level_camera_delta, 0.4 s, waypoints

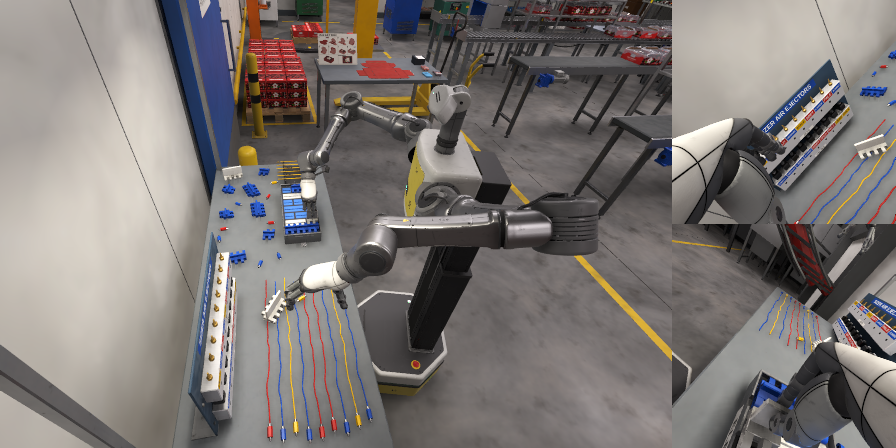R -57 965 1120, 2 100 -9, 4 -9 -100, 0, tips 17 39 134, 19 57 136, 7 49 68, -11 46 60. L -6 662 453, 0 100 0, 100 0 -8, 104, tips 9 10 133, 25 -112 135, 6 -113 135, -11 -113 131. Base. Camera 1066, 4 68 74, 100 -5 0

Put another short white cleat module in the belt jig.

R500504500500500500500t507518494i502481492m500500500r500499500 L500500500
